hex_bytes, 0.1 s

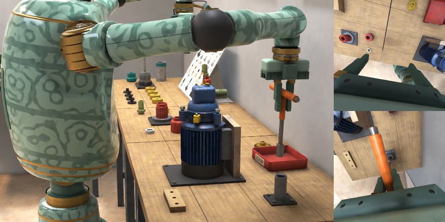R 294 325 1386, -2 100 -1, 99 2 15, 16. L 57 238 1913, 0 100 0, 14 0 -99, 110. Base. Camera 582, 0 23 97, 100 1 0

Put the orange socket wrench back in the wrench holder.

7FB80A87B7F48057F4FFF800800800800800800000800800800
